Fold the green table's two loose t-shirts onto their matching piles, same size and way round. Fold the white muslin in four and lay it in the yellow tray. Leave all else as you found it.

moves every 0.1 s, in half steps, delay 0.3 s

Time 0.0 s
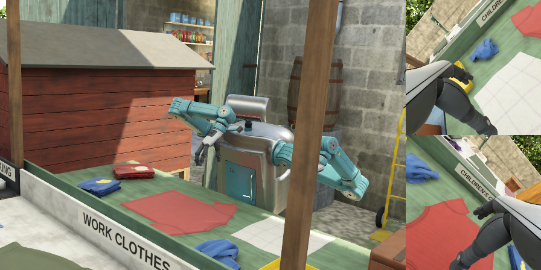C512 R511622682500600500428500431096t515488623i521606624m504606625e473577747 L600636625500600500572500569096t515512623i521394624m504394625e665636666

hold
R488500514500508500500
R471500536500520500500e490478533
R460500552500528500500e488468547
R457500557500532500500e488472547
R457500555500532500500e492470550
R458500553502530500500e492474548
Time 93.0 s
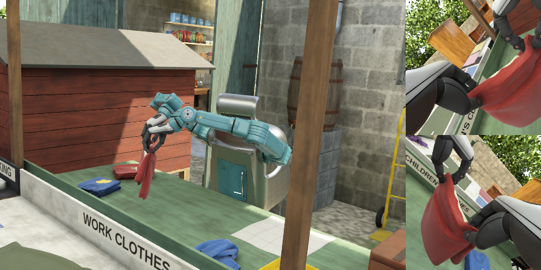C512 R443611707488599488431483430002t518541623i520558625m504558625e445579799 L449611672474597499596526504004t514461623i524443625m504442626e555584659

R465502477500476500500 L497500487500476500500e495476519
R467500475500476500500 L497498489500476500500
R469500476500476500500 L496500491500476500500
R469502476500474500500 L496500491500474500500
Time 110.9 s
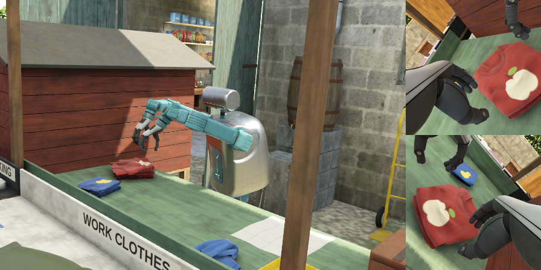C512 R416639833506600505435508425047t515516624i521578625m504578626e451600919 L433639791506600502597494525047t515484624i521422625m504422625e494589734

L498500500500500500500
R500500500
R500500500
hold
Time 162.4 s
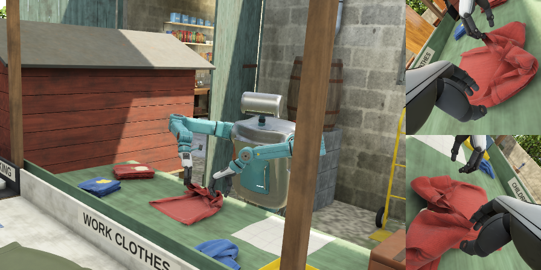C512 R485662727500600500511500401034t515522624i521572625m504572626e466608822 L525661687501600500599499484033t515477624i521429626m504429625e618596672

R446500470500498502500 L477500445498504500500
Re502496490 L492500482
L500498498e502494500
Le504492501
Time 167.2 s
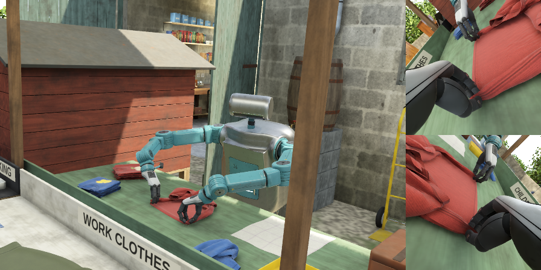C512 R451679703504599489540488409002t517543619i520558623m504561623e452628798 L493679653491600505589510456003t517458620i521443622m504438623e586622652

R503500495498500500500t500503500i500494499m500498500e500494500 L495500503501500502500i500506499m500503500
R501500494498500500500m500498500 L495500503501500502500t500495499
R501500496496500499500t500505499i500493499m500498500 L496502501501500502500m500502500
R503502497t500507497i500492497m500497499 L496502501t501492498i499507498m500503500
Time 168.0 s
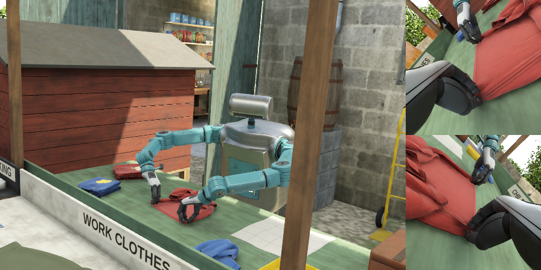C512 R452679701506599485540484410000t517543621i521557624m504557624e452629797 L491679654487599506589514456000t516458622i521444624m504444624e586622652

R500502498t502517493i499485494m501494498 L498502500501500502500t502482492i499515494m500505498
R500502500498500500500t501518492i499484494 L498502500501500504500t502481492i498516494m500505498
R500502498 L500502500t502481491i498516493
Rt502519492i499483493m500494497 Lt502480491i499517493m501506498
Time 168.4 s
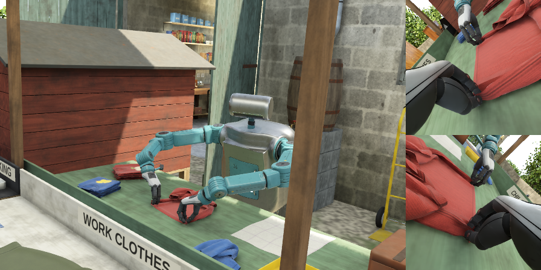C512 R452679700508598483540482410000t517543621i521557625m504556624e452629797 L491679654486599507588516456000t517457622i522444625m504446624e586623652

hold
Ri498483493m500493497
Lt503479490i501518492m500506497
Rt502519491i498482492
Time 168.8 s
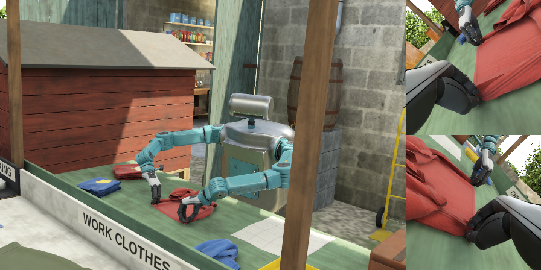C512 R452679700507598483540481410000t517543622i522557625m504555624e452630798 L491679654484598508588518456000t515457622i519444625m504447624e587624652

Rt502520491
Ri500481492
hold
hold
Rm500493497
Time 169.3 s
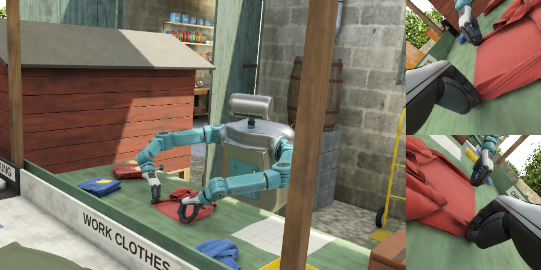C512 R452679700508598483540481410000t516544622i519558625m504554624e452630798 L491679654484598508588518456000t514458622i516445625m504447624e587624652

hold
R500502500
R500490500498502500500 L500490500
R501474502496504499500 L502474500501498502500
R503462505496504499500 L505462503503498505500
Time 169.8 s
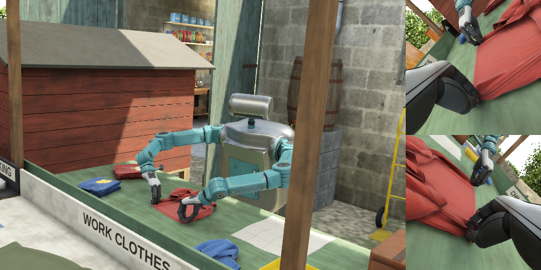C512 R452679700507598483540481410000t516544622i523556625m504554624e452630798 L491679654484598508588518456000t514458622i517444625m504447624e587624652

R503458505496504499500 L509458506503500505500
R505456505 L509454506501500504500
R506454508499502498500 L509454506501498504500
R508450510497504497500 L510452509503498505500e522472495
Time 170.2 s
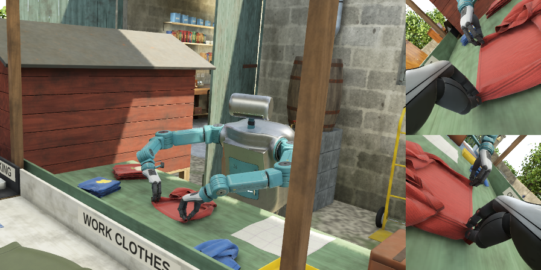C512 R453675701507598481538479410000t516544622i523555625m504553624e451628800 L491675654482598508588520457000t514458622i517445625m504447624e589622651

R508448510497504497500e495472519 L514448512
R510444511496504499500e497470522 L515444514503498505500
R513442514494502499500e498474524 L519442515503496505500
R516438518493502496500 L522438518504496507500
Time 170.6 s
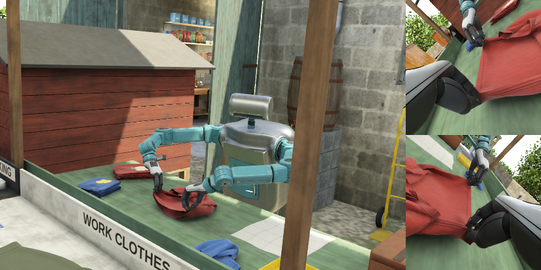C512 R454665702508597479535477409000t516544622i523555625m504553624e450624803 L493665656479597510588523458000t514458622i517445625m504447624e594617650

R521434524493502496500 L527434523504496507500
R522430526495502497500 L531432526503496505500
R524428529495502497500 L532428529503496505500
R526428527494502499500 L532426529502496507500
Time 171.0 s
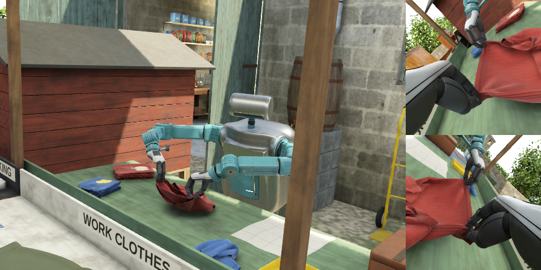C512 R457652705509596474533473410000t516544622i523555625m504553624e450618809 L497652659475596511588527461000t514458622i517445625m504447624e600611649

R526428527492502498500e503470530 L530426528502496507500e539468508
R524428527493502496500e505470530 L529428526504496507500e537468507
R522426526493502496500 L529428526504496507500
R523426524493502496500 L529426526504496509500
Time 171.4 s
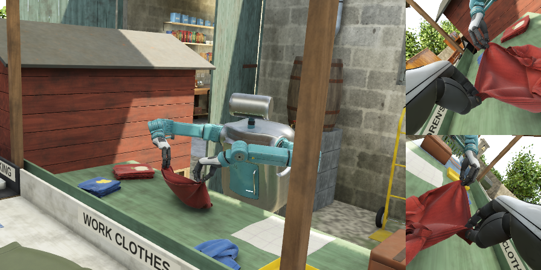C512 R462636711510595470531468410000t516544622i523555625m504553624e450613816 L504636665470595512588532464000t514458622i517445625m504447624e610605650

R524426527491504496500 L529424526504498509500
R524426527491504496500 L529424526504498509500
R525424525492504498500 L527424525504496509500
R523426522492502498500e508472516 L525426523502496507500e522476512
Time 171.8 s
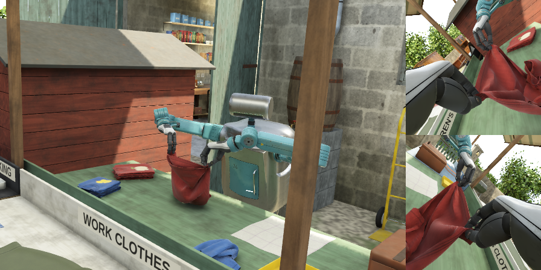C512 R468620716512593464529462412000t516544622i523555625m504553624e451607822 L510620671464592513587538468000t514458622i517445625m504447624e618600651

R521428522490502498500 L524428520502498507500e522476512
R519428521491502496500 L522430520504498509500
R518430519493502496500 L520430517504498507500
R517432516494502499500 L518432517502498507500
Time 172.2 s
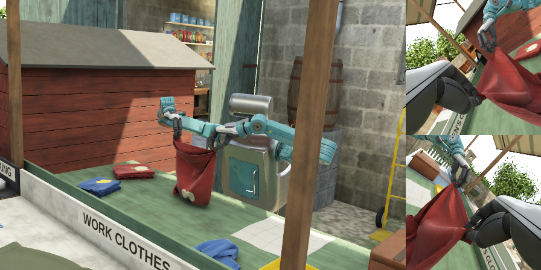C512 R473604721512590458525456414000t516544622i523555625m504553624e453602826 L516604676458590514585544471000t514458622i517445625m504447624e623596653

R517432516492502498500 L517432516502498507500
R517434516492502498500 L517434516502498507500
R515434516492502498500 L517432515502498509500e505476512
R513434515492502498500 L515434514502498509500e505474514
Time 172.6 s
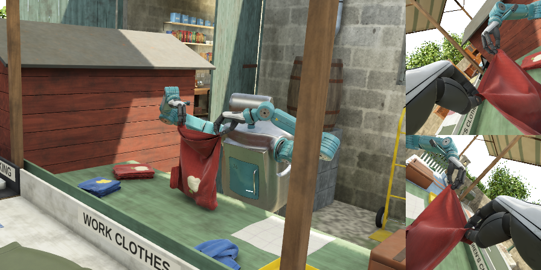C512 R477588725513587452523450416000t516544622i523555625m504553624e454597827 L520588680452587515582550473000t514458622i517445625m504447624e626592655

R513434514492502498500e511470499 L515436514502498507500
R513436514494502499500 L514436512502498507500
R512438511494502499500 L512438509502498507500
R507460506494502499500 L507460506501500504500
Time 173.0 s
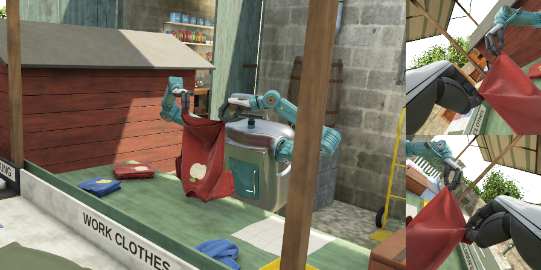C512 R481574729513584447521445419000t516544622i523555625m504553624e456593827 L524574684447584516580555476000t514458622i517445625m504447624e627587658

R501486502 L501486502
hold
L500500500
hold
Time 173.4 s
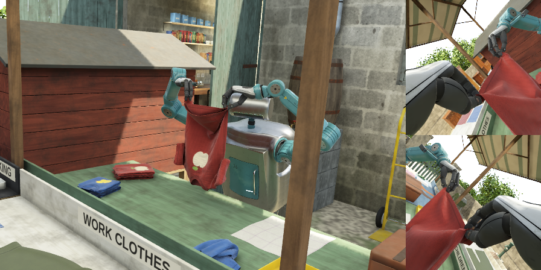C512 R483562731514581443519442421000t516544622i523555625m504553624e458587826 L526562686444581517578558477000t514458622i517445625m504447624e626583659

hold
hold
hold
hold
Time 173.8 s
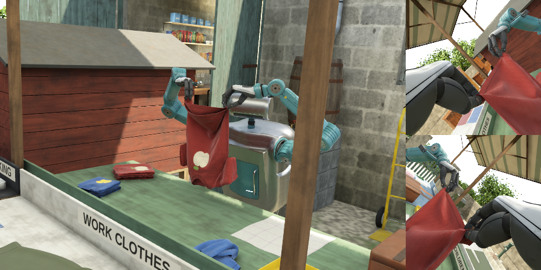C512 R483561731513581443519441422000t516544622i523555625m504553624e458587826 L526561686444581517578559477000t514458622i517445625m504447624e626583659

hold
hold
hold
hold
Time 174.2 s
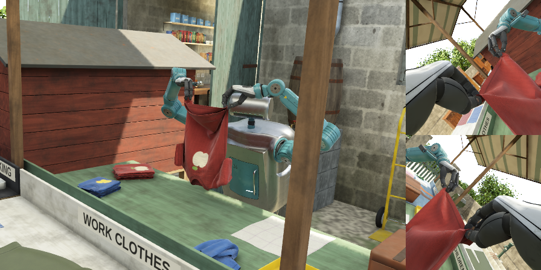C512 R483561731514581443519441422000t516544622i523555625m504553624e458588826 L526561686444581517578559477000t514458622i517445625m504447624e626583659

hold
hold
hold
hold
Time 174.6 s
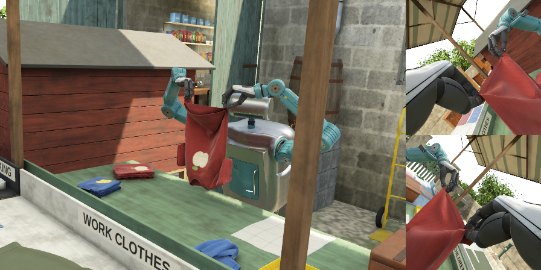C512 R483561731514581443519441422000t516544622i523555625m504553624e458588826 L526561686444581517578559477000t514458622i517445625m504447624e626583659

hold
hold
hold
hold
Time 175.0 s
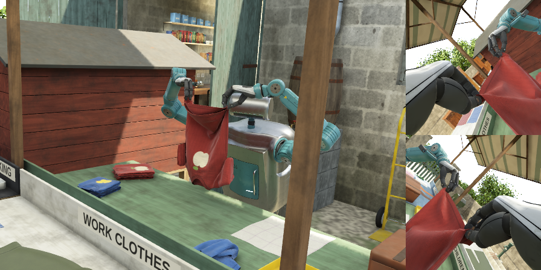C512 R483561731514581443519441422000t516544622i523555625m504553624e458588826 L526561686444581517578559477000t514458622i517445625m504447624e626583659

hold
hold
hold
hold
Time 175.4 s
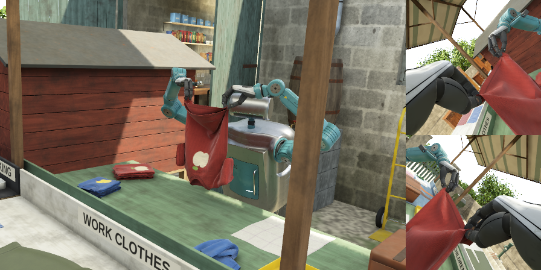C512 R483561731514581443519441422000t516544622i523555625m504553624e458588826 L526561686444581517578559477000t514458622i517445625m504447624e626583659

hold
hold
hold
hold
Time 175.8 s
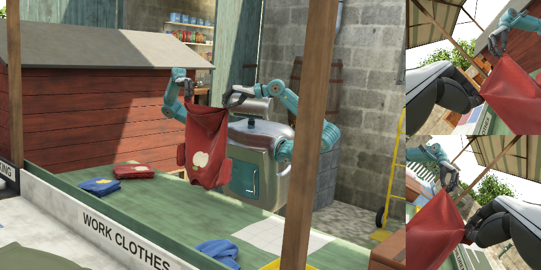C512 R483561731514581443519441422000t516544622i523555625m504553624e458588826 L526561686444581517578559477000t514458622i517445625m504447624e626583659

hold
hold
hold
hold
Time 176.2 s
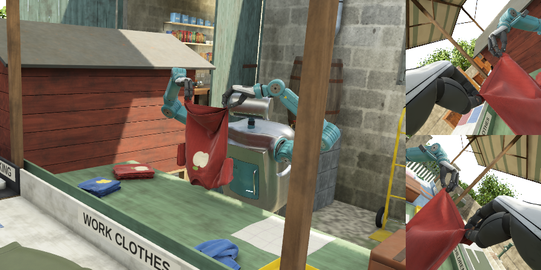C512 R483561731514581443519441422000t516544622i523555625m504553624e458588826 L526561686444581517578559477000t514458622i517445625m504447624e626583659

hold
hold
hold
hold
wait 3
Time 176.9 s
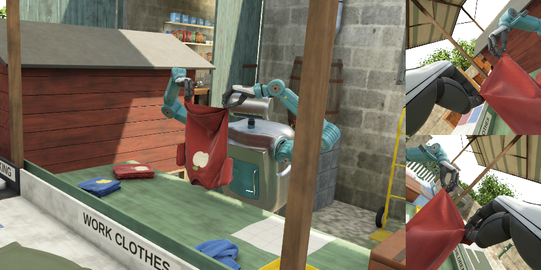C512 R483561731514581443519441422000t516544622i523555625m504553624e458588826 L526561686444581517578559477000t514458622i517445625m504447624e626583659

hold
hold
hold
hold
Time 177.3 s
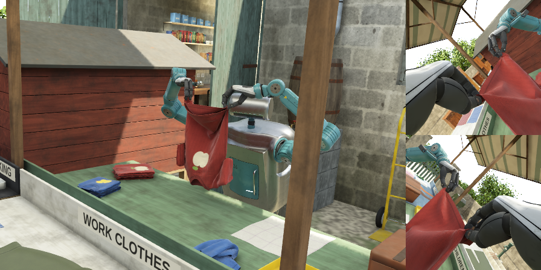C512 R483561731514581443519441422000t516544622i523555625m504553624e458588826 L526561686444581517578559477000t514458622i517445625m504447624e626583659

R523500522500498500500 L523500522500502502500e511512497
R546500546498494500500 L547500544501504502500e522522495
R554500555498494500500 L555500553501504502500
R548502547499494498500 L548502547500506500500
R540504539500494498500 L540504539500506500500
R535504533500494500500 L535506533501506502500
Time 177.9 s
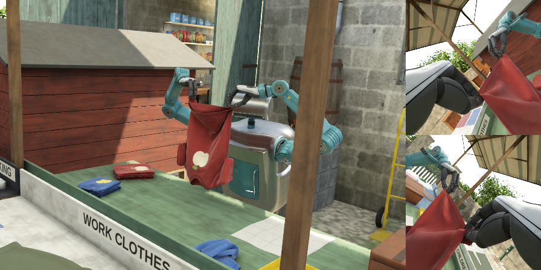C512 R489561737515580442521440423000t516544622i523555625m504553624e458588830 L533561692443580518576560476000t514458622i517445625m504447624e628585659

R528506528498494500500 L530504528501506502500e511516497
R521506522498494500500 L523506522502506500500
R513508515498494500500 L513508514502506500500
R508508508498494500500 L508508508500506502500
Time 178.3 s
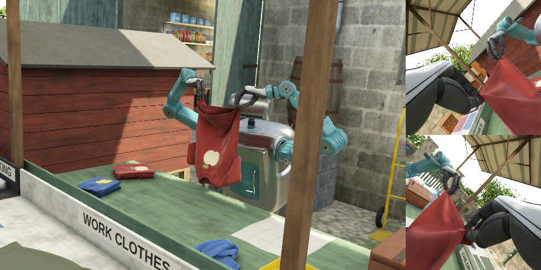C512 R498562745518580442524440424000t516544622i523555625m504553624e459590835 L541562700443579520575561473000t514458622i517445625m504447624e634588659

R502514500500496498500e500508508 L502514500500504500500
R495522495504498499500e502504509 L495522495500502498500
R490530491504500501500e499510506 L488530489499502496500
R485536486e497516505 L485536486
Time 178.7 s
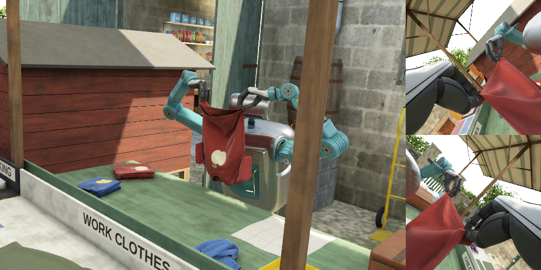C512 R501564748520579442527438426000t516544622i523555625m504553624e459592838 L544564703443579523573562470000t514458622i517445625m504447624e635590659

R482542483502500500500 L482542483499500498500
R480544481504500501500 L480544481499498498500
R477542476504502501500 L477542478499498496500
R472540472505502503500 L472542472497498495500
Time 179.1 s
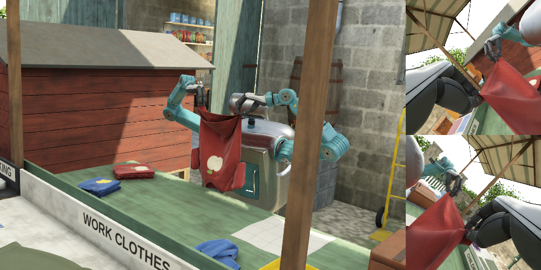C512 R498571746520580444527440425000t516544622i523555625m504553624e459594839 L542571701445580523574560469000t514458622i517445625m504447624e636593658

R467542467505502503500 L465542467497498495500
R460544461504502501500 L460542461499498496500
R457544456504502501500 L457544458499498496500
R455544456503502503500 L455546458497496495500
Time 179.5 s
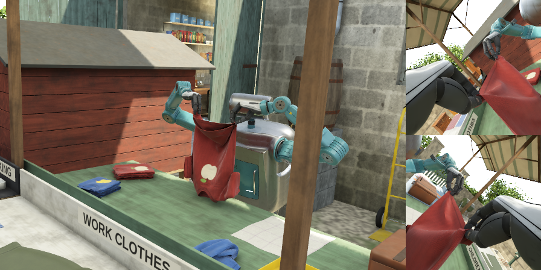C512 R493580740519582446527443422000t516544622i523555625m504553624e458598839 L536581695447582521576557469000t514458622i517445625m504447624e635596657

R457546458504504501500e492508482 L457546458e481506493
R460548461504504501500e494506484 L460546461499498498500
R464548464503502503500 L464548464497498495500
R465550465503502503500 L465552467497496495500
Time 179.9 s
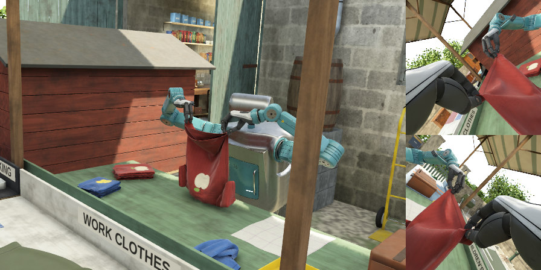C512 R483590731517584448527446420000t516544622i523555625m504553624e455601834 L526590686449584519579554470000t514458622i517445625m504447624e630599654

R467554467506504501500 L466554469499496496500
R468554470506504501500 L468554470499498496500
R470556470 L468556470497498495500
R470560470504502501500 L470560472497498495500
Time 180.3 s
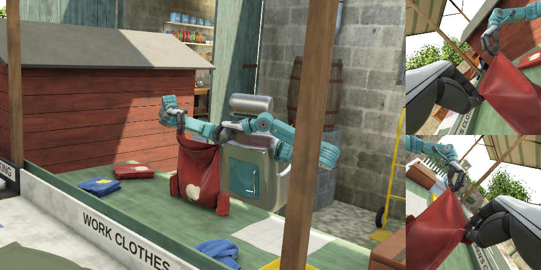C512 R475601723515586451526449418000t516544622i523555625m504553624e454604831 L518601678452586517581551471000t514458622i517445625m504447624e626601653

R470560472504502501500 L470560472499496496500
R475556475503502503500e495512486 L473556475e486514497
R485536484 L485534484499498498500
R495510495502502500500 L497512495
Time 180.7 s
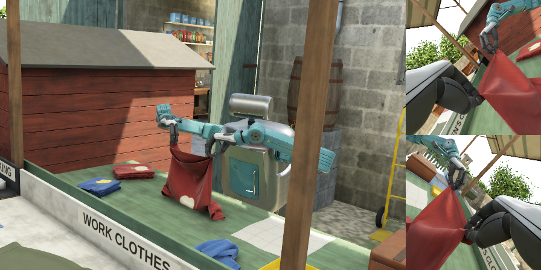C512 R469614717514587454524452416000t516544622i523555625m504553624e452608826 L512614672455588516583548471000t514458622i517445625m504447624e622605651

hold
hold
hold
hold
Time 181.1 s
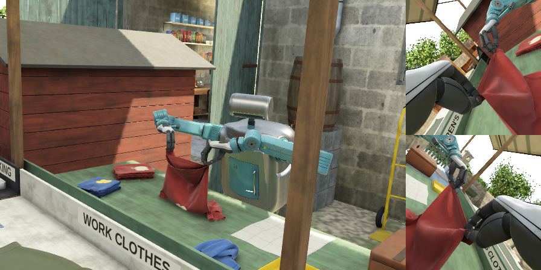C512 R466620714513588455524453415000t516544622i523555625m504553624e451610824 L509620669456588515584547472000t514458622i517445625m504447624e619607650

hold
B509500500
B525500500
R495504497500500500500 B537500500
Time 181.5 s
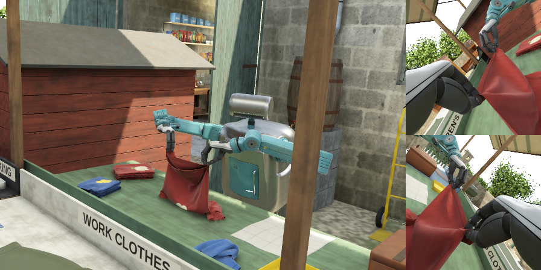C512 R466620714513588455524453415000t516544622i523555625m504553624e451609824 L509620669456588515584547472000t514458622i517445625m504447624e619607650

B540500500
B531500500
B514500500
L503496505
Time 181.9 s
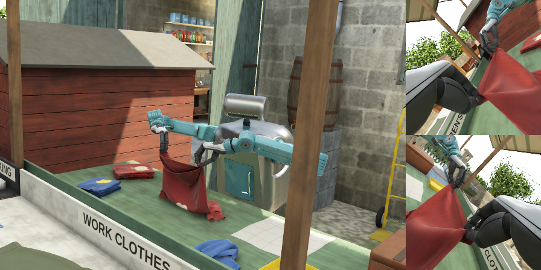C512 R457620706513588455524453415000t516544622i523555625m504553624e445609818 L500621661456589515584547472000t514458622i517445625m504447624e613607644

L503496505500500502500
L500500500
hold
hold
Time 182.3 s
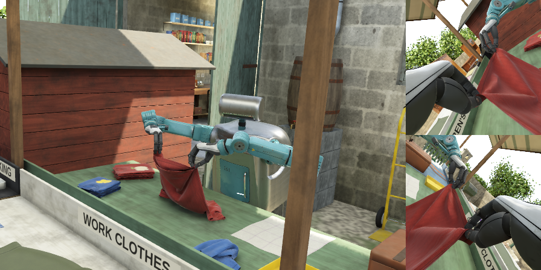C512 R453620703512588455524453415000t516544622i523555625m504553624e438610812 L496620657456588515584547472000t514458622i517445625m504447624e606607638

hold
hold
hold
hold
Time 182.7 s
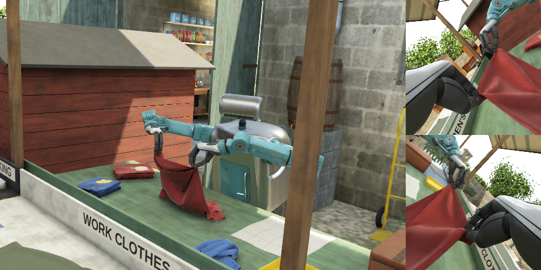C512 R453620703512588455524453415000t516544622i523555625m504553624e439610812 L496620657455588515584547472000t514458622i517445625m504447624e607607638

L500500500
hold
R495510495 L495512495
R483536484504500501500 L482536483499500496500
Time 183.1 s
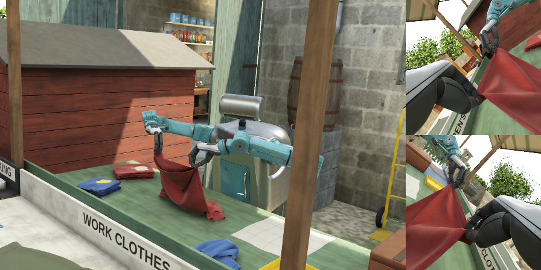C512 R453620703512588455524453415000t516544622i523555625m504553624e439610812 L496620657455588515584547472000t514458622i517445625m504447624e607607638

R472560470506500501500 L470558472498500493500
R467568465508500502500 L467568467498500493500
R465566467508500502500 L467568467498500493500
R467564467506500501500 L466566469498500493500
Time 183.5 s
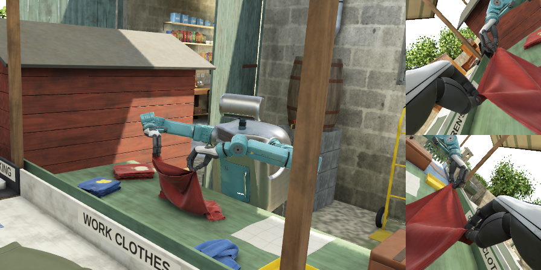C512 R451625700512589456524455414000t516544622i523555625m504553624e438611811 L494625655457589514585545472000t514458622i517445625m504447624e605608638

R467566467505500503500e499518463 L465564469498500493500e459518498
R465566465505500503500 L465564467498500493500e459518500
R464564464506502501500 L464566464498500493500e454522501
R462568462508502502500 L460568461498500493500
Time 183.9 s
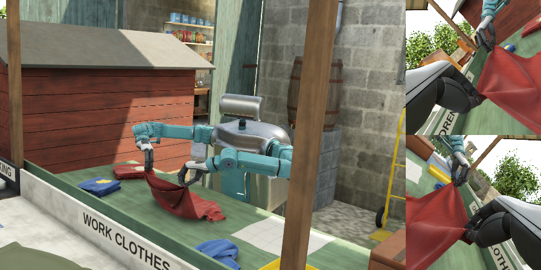C512 R443640693512591461525459412000t516544622i523555625m504553624e437616803 L486640648462591513587541471000t514458622i517445625m504447624e597613637

R461568459509500504500 L458568461496498491500
R461568459509500504500 L458568461496498491500
R460564461509500504500 L460566461496500493500
R465558465509500504500 L465560467496500493500
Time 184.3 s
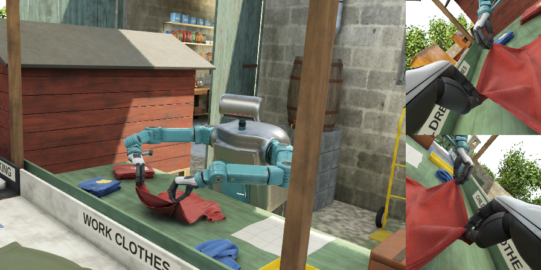C512 R435655685510594466525465410000t516544622i523555625m504553624e438622793 L478654640467594512589535470000t514458622i517445625m504447624e587619637

R472550470508502502500 L472550472496500491500
R477540478506502501500 L477538478498498493500
R480534481505500503500 L480534483498498493500
R485528484507500504500 L483530485498500493500
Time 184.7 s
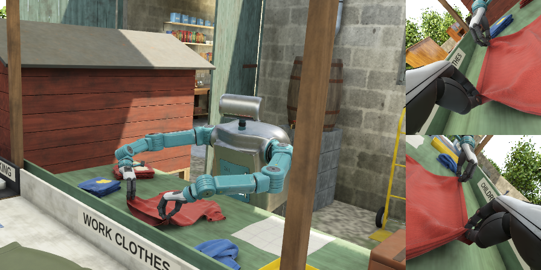C512 R427668677508596473526472408000t516544622i523555625m504553624e441628779 L470668632473596509591529470000t514458622i517445625m504447624e573625641

R489524487 L486524488497500495500
R490518491505502503500 L492518492497500495500
R493512494505500503500 L495512495497500495500
hold
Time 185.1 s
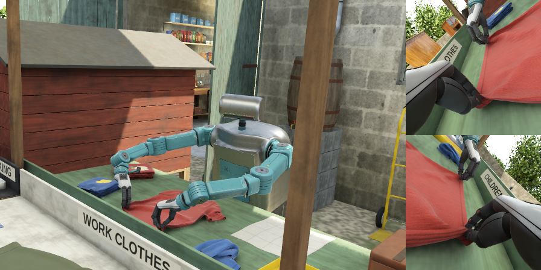C512 R423675674507597477527476407000t516544622i523555625m504553624e445630769 L466675629478597508592524469000t514458622i517445625m504447624e563628645

R500500498
hold
hold
hold
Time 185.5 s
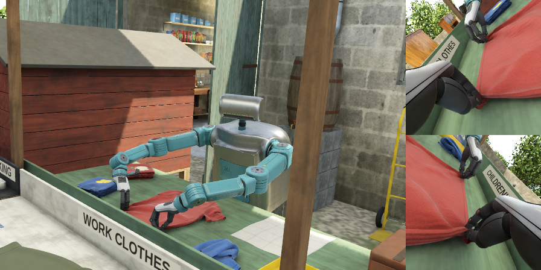C512 R422677673506598480527479406000t516544622i523555625m504553624e447630764 L465678628480598507593521469000t514458622i517445625m504447624e559629647

R500492500 L498492500
R500484498 L498484501
R503482497e499482498 L497480503
R505484495 L495484505
R505486495 L494486507
R506490493 L494490507
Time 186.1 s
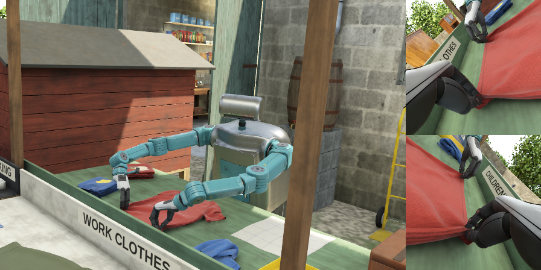C512 R422675672505598480527479406000t516544622i523555625m504553624e447629765 L465675628480598507593521469000t514458622i517445625m504447624e559628647

R509492490 L492490506
R511492490 L489492510
R513494489 L486494513
R514494485 L486496515
